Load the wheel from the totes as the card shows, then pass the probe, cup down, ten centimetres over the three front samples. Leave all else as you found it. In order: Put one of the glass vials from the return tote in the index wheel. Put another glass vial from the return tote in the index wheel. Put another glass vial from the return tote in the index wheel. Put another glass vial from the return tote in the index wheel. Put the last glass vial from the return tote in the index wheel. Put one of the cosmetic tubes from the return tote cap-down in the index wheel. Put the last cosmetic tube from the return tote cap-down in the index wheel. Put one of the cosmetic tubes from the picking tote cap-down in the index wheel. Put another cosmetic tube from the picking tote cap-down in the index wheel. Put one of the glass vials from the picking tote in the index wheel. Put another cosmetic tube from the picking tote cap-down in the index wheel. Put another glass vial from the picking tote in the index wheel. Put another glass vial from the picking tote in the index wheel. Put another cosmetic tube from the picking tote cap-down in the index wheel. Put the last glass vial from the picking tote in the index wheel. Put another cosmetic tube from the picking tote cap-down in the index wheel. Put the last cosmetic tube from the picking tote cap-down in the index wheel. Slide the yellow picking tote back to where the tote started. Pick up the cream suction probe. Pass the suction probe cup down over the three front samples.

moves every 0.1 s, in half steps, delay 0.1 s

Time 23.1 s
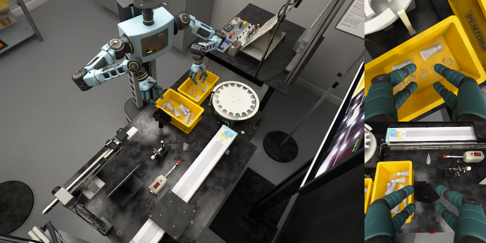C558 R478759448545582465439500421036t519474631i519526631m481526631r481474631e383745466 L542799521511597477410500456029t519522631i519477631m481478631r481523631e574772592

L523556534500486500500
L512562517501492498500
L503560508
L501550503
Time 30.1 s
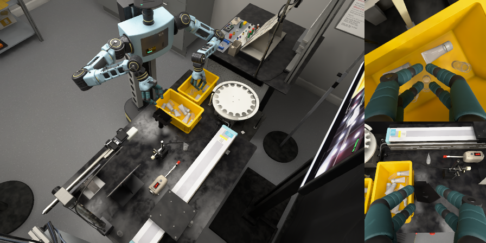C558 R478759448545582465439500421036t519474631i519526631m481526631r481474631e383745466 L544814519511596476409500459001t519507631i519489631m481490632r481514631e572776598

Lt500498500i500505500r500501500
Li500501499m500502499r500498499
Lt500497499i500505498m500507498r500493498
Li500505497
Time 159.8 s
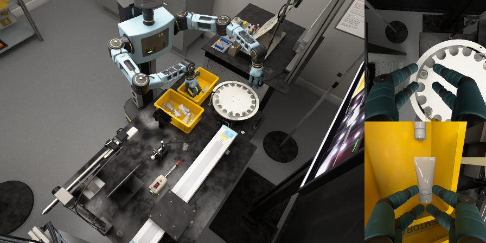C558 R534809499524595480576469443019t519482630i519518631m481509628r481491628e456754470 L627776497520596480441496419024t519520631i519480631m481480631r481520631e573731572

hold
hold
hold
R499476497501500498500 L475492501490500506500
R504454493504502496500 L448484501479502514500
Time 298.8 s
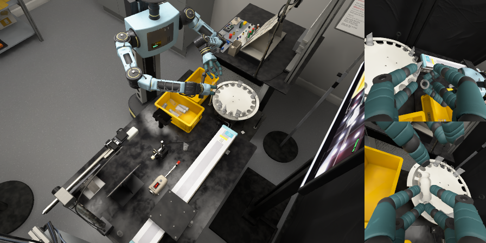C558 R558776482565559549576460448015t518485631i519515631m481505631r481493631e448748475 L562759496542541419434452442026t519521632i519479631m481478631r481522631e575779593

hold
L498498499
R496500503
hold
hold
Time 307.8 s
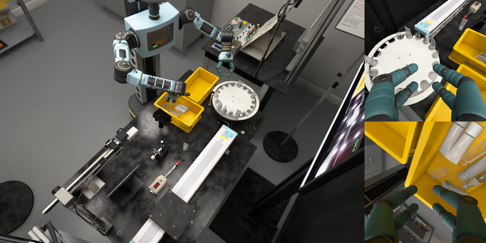C558 R497795486477584549483546413025t518479631i519520631m481521631r481479631e434735472 L579771508503571429400500496024t519520631i519480631m481479631r481521631e578779607

R498492504502536532500
R498494504501536534500
R496494503499544542500
R496492503499554555500
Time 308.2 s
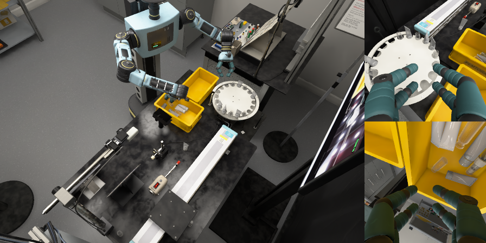C558 R497794486472578556453540421025t518479631i519520631m481521631r481479631e438734473 L578771508503571429400500496024t519520631i519480631m481479631r481521631e578779607

R498490504498556562500
R498490504497548555500
R498494504498534539500
R496496503498520521500
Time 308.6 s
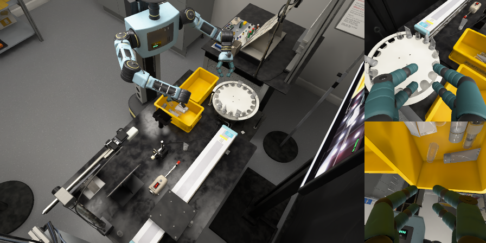C558 R496792486466567566419515443025t518479631i519520631m481521631r481480631e444735474 L579771508503571429400500496024t519520631i519480631m481479631r481521631e578779607

hold
hold
hold
Rt500497500i500504500m500503500r500496500
Rt500485500i500516500m500515500r500484500
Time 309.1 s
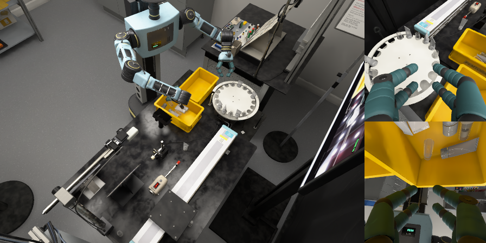C558 R496792487466566567417512446025t518479631i519520631m481521631r481479631e445735474 L578771508503571429400500496024t519520631i519480631m481479631r481521631e578779607

Rt500473500i500527500m500527500r500473500
Rt500465500i500535500m500536500r500465500
Rt500471500i500532500m500533500r500467500
Rt500482500i500523499m500523499r500477499
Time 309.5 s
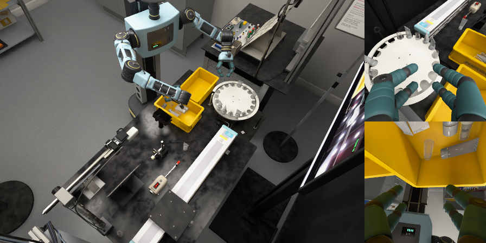C558 R496792487466566567417512446084t518449632i519548632m481549632r481451632e445735474 L578771508503571429400500496024t519520631i519480631m481479631r481521631e578779607

Rt500490499
hold
hold
R502492496498490490500
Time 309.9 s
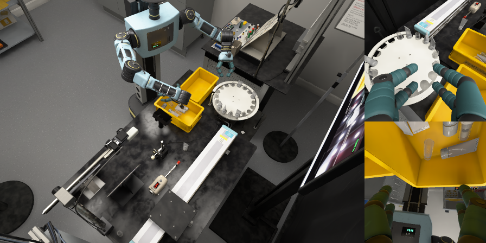C558 R496792487466566567417512446112t518435631i519566631m481566631r481434631e445735474 L578771508503571429400500496024t519520631i519480631m481479631r481521631e578779607

R507484490497478479500e506486505
R514470480496460460500e504476506
R521462472493444443500
R522460469491436437500
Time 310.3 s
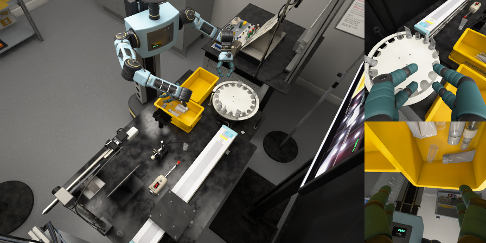C558 R498789484467573561429523434112t518434631i519566631m481566631r481434631e445733475 L579771508503571429400500496024t519520631i519480631m481479631r481521631e578779607

R522464469489436441500
R519474476491446455500
R513482482492458467500
R513488484494462472500
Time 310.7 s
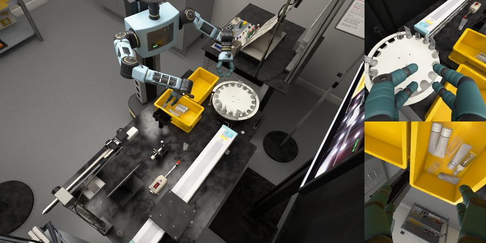C558 R502784478474585545468537413112t518434631i519566631m481566631r481434631e443729475 L578771508503571429400500496024t519520631i519480631m481479631r481521631e578779607

R512488481491456469500
R515490479488446465500e495488502
R516492477486440466500e496486503
R515494479488446471500
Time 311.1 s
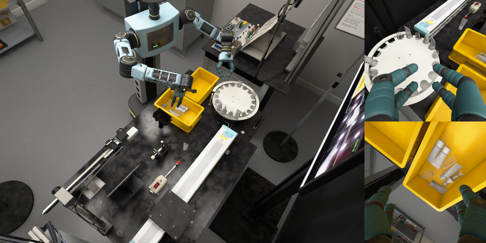C558 R505782475480592534501535406112t518434631i519566631m481566631r481434631e442728475 L578771508503571429400500496024t519520631i519480631m481479631r481521631e578779607

R511498483488458479500
R511500483488458480500
R514504480485448477500
R520510474479430474500
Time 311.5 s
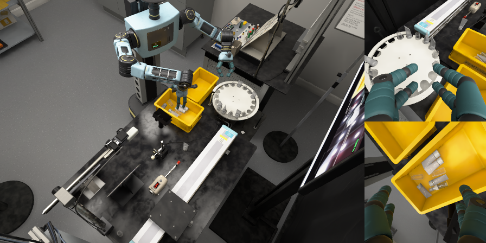C558 R508782471485596522532525409112t518434631i519566631m481566631r481434631e441726475 L579771508503571429400500496024t519520631i519480631m481479631r481521631e578779607

R522516469476418472500e492500498
R522522471476422477500
R516526477478436482500
R510536485484456487500
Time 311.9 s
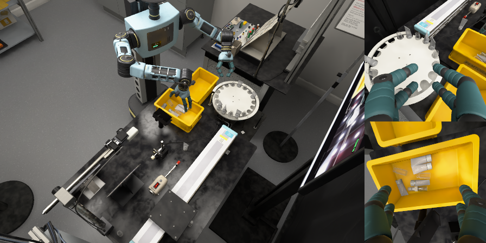C558 R512785465494600504572507431112t518434631i519566631m481566631r481434631e440727475 L579771508503571429400500496024t519520631i519480631m481479631r481521631e578779607

R504550493490476493500
R499562497497490496500
R498566499
R497568501
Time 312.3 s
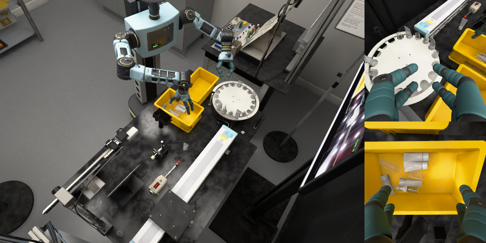C558 R513794463498600498582500443112t518434631i519566631m481566631r481434631e438730474 L578771508503571429400500496024t519520631i519480631m481479631r481521631e578779607

R499568502e508526497
R499568502498500499500e510526498
R497568501e510528498
R497566501e512526499
